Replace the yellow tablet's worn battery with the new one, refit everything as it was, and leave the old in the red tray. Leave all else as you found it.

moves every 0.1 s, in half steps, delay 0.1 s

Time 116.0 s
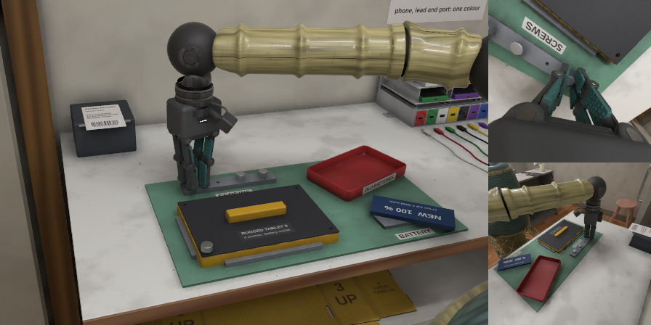C528 R486620457500600500420499440013e604559439

hold
hold
R500502500500500500510
R500502500500500500509
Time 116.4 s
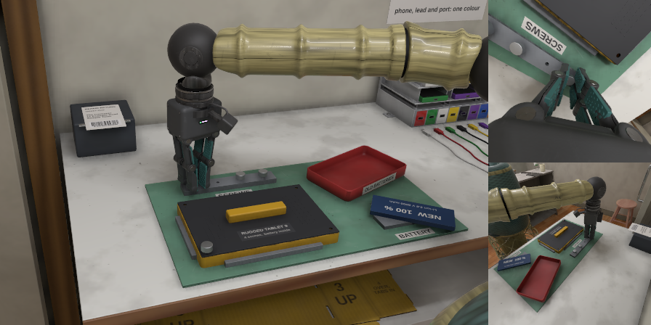C528 R486621457500600500420500440018e604559439

hold
hold
hold
hold
R501480498500502500500
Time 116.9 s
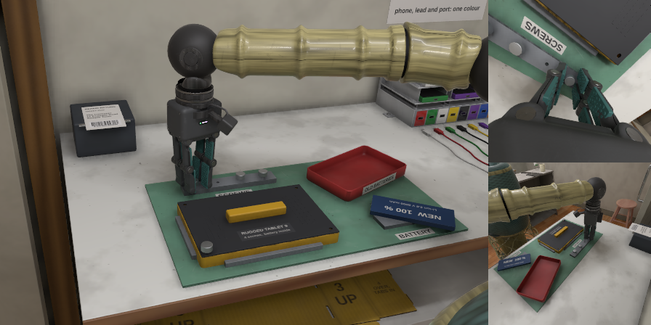C528 R486621457500600500420500440022e604559439

R500464494500506500516
R504454468500520500500e509472492
R510458438500532500500e516466490
R515472414501538498500e520466490
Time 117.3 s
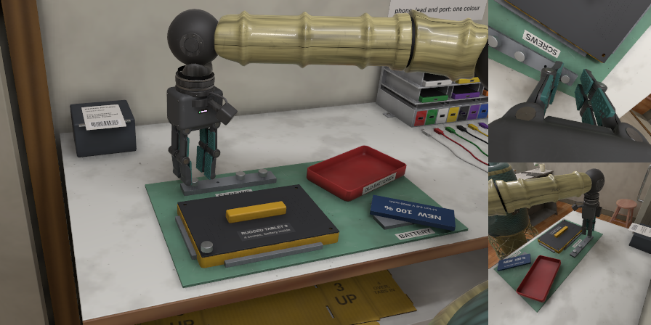C528 R487612450499600500412499452038e606553438

R518488399501538498500e520468490
R518498392498538499500e519464487
R519500390498538499500e513466487
R517500396498538499500e508470488
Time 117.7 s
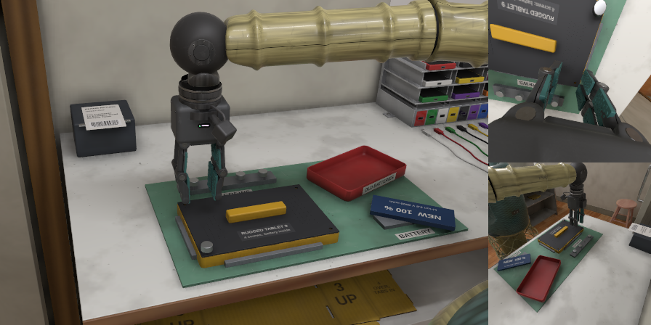C528 R491610427500600501402500479038e610545435

R516502404498538499500e504470487
R514504418498538499500e500472487
R511506434498534499500e497478491
R505510458498526499500
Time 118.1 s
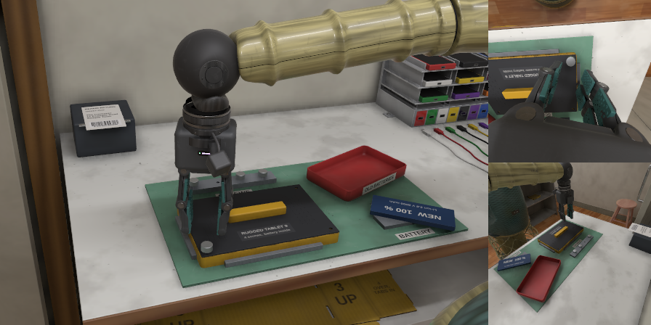C528 R494611409500600501400500507038e611538432

R504512476498516499500
R501508490
hold
R500500500
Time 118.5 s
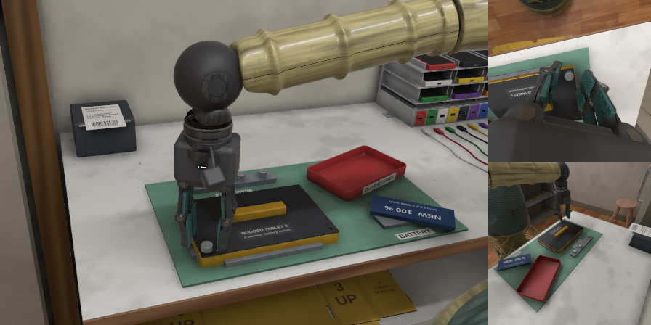C528 R494613406500600500401500514038e610537432

hold
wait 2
R500502500500544500490e499484491
R500504500500588500500
R499502497500600500500e495458477
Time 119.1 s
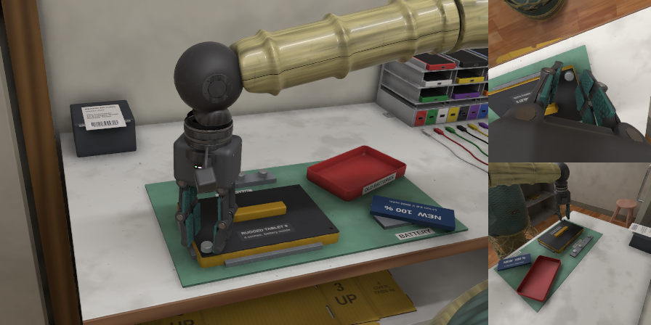C528 R495614406500600500411500546028e610533429

R501502498500602500500
R501504503500602500500e494456473
R500502500500602500500
R500504500500602500500e489454469
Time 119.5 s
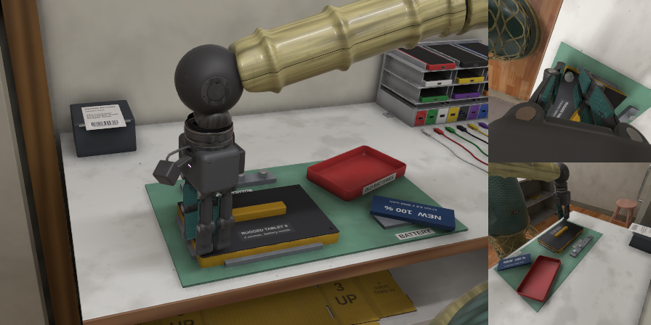C528 R495614406500600500469500595028e608523423

R500502500500602500500
R500502500498600499500e486452464
R501502498500600500500e485454463
R500504500500602500500
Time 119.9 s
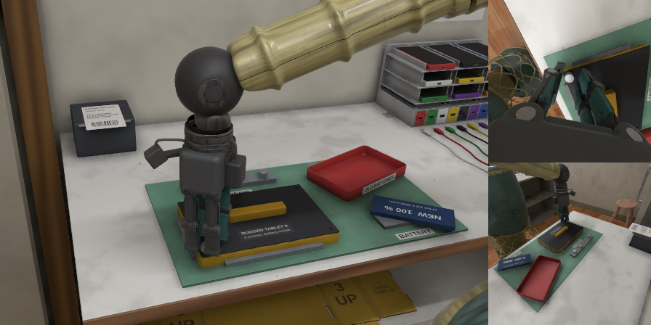C528 R495615406500600500545500589028e605513415

R500504500500602500500e477448453
R498502499501602498500
R500502500500602500500e474450445
R500502500500600500500
